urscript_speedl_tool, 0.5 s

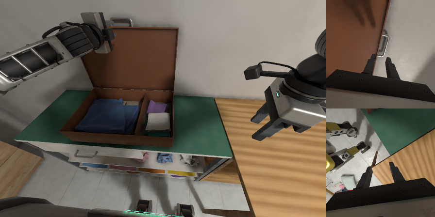R 256 253 160, 0 100 0, 44 0 90, 49. L -208 113 535, 12 7 99, 0 -100 7, 30. Base. Head 5 48. Camera 568, 0 74 67, 100 0 0

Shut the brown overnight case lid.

speedl(in_tool([0.000, 0.000, 0.000, 0.00, 0.00, 0.00]), a=5) # right
rq_move(142) # right
speedl(in_tool([0.007, 0.038, 0.092, 0.00, 0.00, 0.00]), a=5) # left
rq_move(186) # left
set_base([0.000, 0.000, 0.000])
set_head([0.00, 0.00])
